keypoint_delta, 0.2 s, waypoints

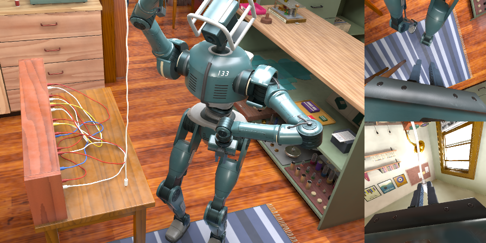R -127 334 1055, -59 -4 -81, 81 0 -59, 11. L 235 1052 1212, 6 97 23, 96 0 -27, 21. Base. Camera 1979, 4 58 81, 100 -7 0

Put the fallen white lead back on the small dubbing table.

R476503493509500493491500506 B500500500
